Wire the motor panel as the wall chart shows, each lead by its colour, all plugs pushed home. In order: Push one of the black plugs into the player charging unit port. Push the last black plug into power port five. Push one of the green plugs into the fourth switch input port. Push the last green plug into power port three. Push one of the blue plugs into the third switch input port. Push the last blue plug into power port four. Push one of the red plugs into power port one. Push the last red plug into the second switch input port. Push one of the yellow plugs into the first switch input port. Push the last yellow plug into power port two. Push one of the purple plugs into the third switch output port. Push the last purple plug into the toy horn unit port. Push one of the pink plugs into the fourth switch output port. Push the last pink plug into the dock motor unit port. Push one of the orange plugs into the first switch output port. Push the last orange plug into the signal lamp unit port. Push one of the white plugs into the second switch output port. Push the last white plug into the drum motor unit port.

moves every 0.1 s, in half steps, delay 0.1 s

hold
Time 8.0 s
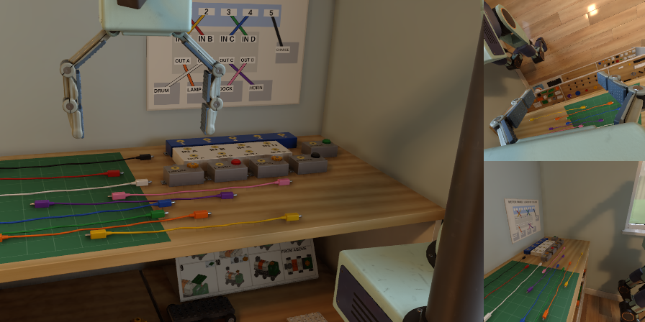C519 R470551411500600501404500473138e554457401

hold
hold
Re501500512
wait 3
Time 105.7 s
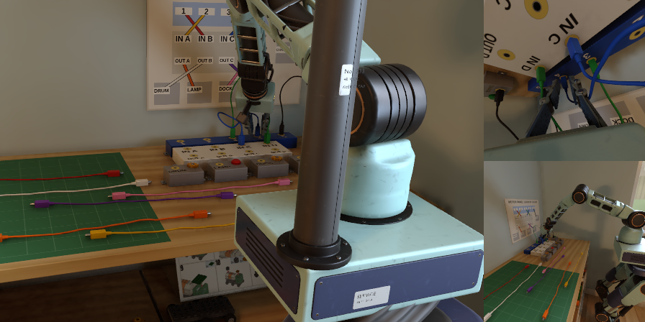C519 R515611628510573567401500515024e501509509

R499482489
R497472482
R496462478500496500500
R496456476498492499500
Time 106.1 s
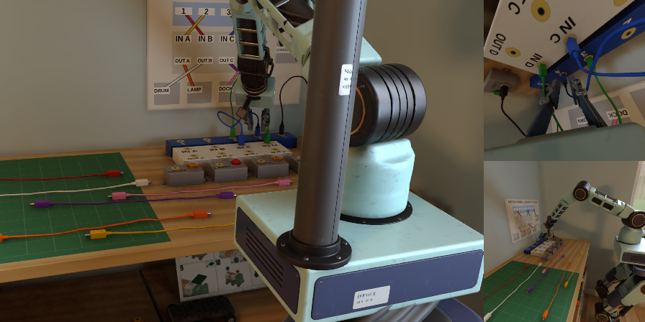C519 R514605624509573567401500513024e502502505

R498456477498486501500
R496458478498478501500
R493460479496472501500
R487464480496468499500
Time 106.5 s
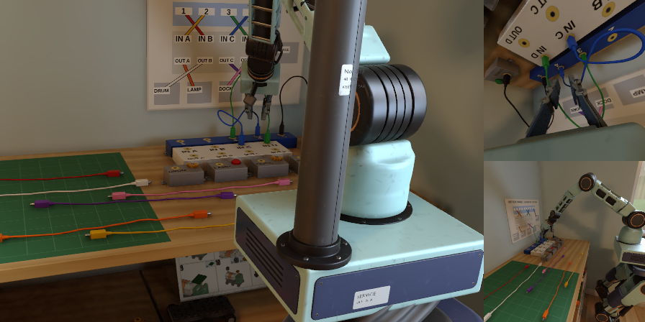C519 R513596619499575567400500498024e515490503

R481470480496464499522
R475480478496462501500
R468488474494462500500
R462494473494462500500e557492503
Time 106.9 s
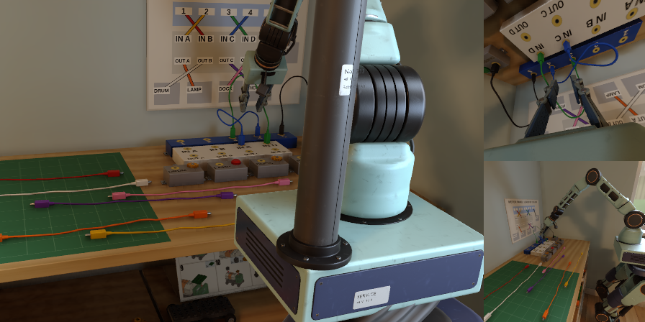C519 R508591614482577562404501471044e532483502

R458498472494462498500e546498505
R458500472494462498500e540504507
R458500472494462498500
R456500471492462498500
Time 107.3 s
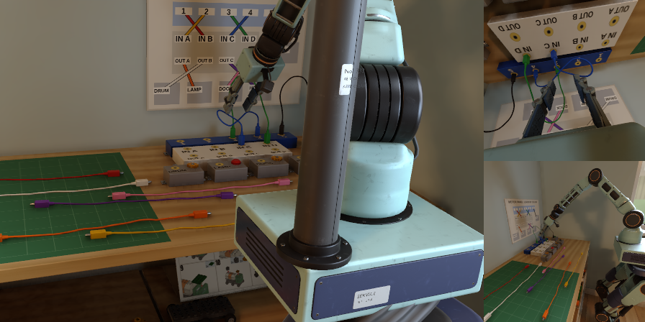C519 R498590608468580551416501445046e540483503

R457502469493462496500
R458502472493464496500
R457502469493464494500
R459502470494464492500
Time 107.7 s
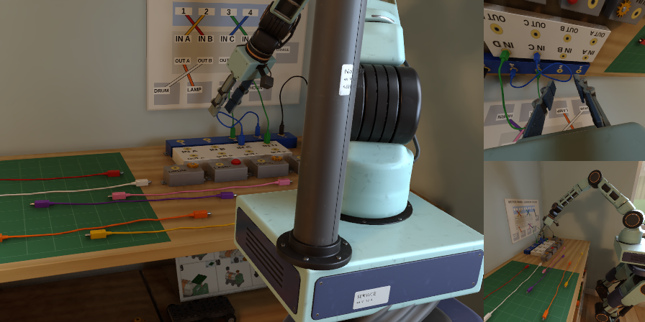C519 R489591601459584536435501424046e542485505

R457500469494464492500
R458502472494464492500
R458502472494464490500
R459502470494464490500
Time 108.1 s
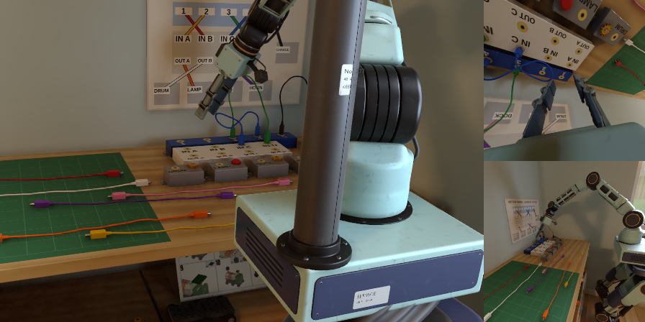C519 R480591595457588521458501409046e538489508

R457502469495466488500
R460504472496466486500
R459504470496466484500
R459506470498466485500
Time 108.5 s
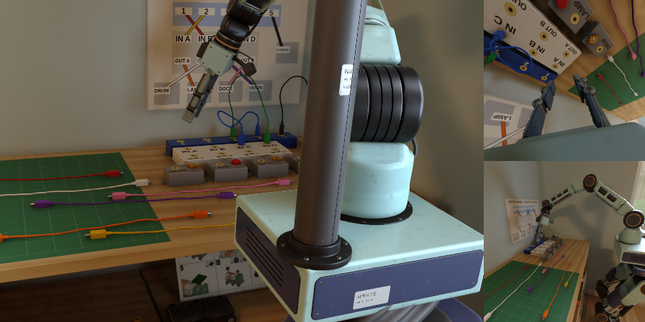C519 R470592588463593506484500401046e531493510

R461506470498468485500
R460504472499468483500
R460504472501468482500
R460504472503470480500
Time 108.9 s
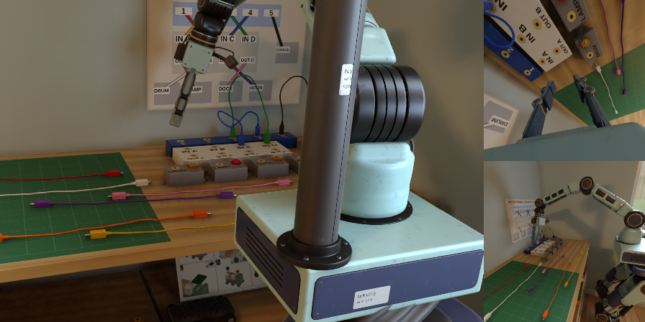C519 R461593582475597498509500400046e521497511

R461506470504470478500
R459506470505470476500
R460504472506470477500
R460504472508472477500
